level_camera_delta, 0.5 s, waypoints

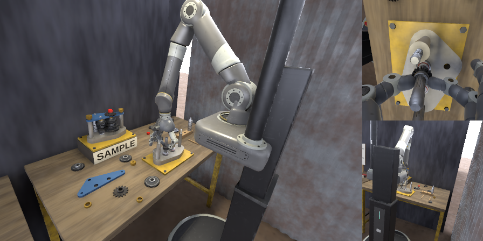R -43 494 815, 8 100 -5, -78 10 62, 20, tips 0 -24 158, 30 95 176, 0 19 160, -30 95 177. Base. Camera 589, 3 37 93, 100 -9 0

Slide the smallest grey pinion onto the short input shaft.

R500529500500500500485t500513493i500500500m500482490r500500500 B500500500
